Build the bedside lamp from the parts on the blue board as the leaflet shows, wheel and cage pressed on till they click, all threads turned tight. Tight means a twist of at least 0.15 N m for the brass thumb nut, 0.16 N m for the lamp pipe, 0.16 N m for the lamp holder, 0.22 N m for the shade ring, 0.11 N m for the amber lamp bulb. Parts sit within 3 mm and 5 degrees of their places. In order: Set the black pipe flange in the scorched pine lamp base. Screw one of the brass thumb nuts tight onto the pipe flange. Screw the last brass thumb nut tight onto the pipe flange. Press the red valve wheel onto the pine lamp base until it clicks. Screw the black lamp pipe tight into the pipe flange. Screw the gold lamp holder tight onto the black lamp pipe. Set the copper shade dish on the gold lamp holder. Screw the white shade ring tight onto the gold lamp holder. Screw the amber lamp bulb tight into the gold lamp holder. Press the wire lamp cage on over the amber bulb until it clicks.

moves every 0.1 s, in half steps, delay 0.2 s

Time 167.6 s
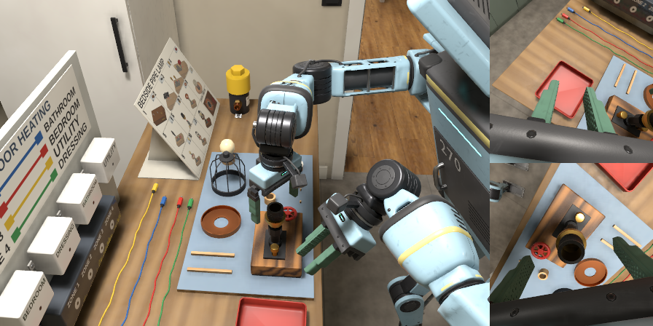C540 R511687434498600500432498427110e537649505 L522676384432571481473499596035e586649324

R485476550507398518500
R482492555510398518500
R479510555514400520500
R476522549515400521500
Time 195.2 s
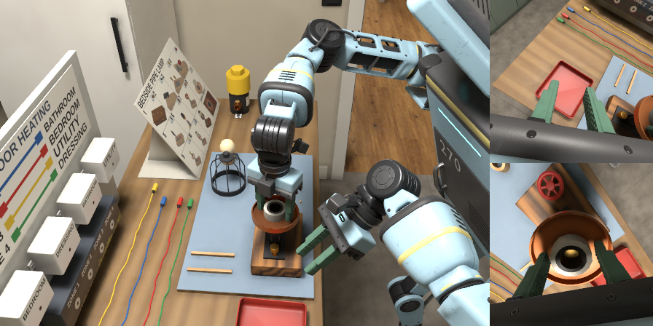C540 R512693434501600499593498465062e540627504 L522676384432571481473499596035e586649324

R501502502500392500500
R500500500500392500500e497510500
R498502501500392500500
R500500500500390500500e497510500
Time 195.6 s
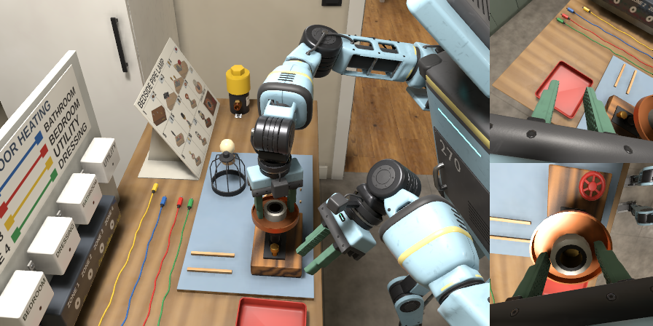C540 R512693434502600500589498545062e539630505 L522676384432571481473499596035e586649324

R500500500500390500500
R500500500500392500500
R500500500500392500500e498508501
R500500500500398500500
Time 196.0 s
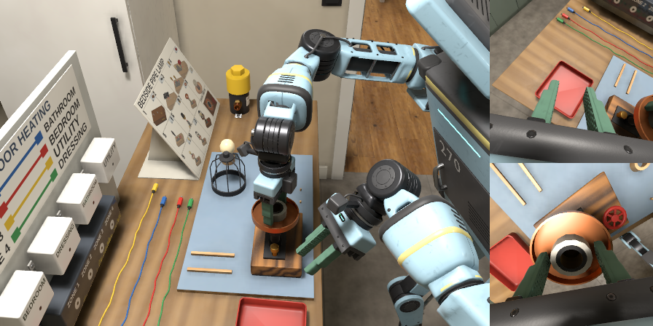C540 R512693434501600501527499596062e538633505 L522676384432571481473499596035e586649324

R500500500498436501500
hold
R500500500500498500500
hold
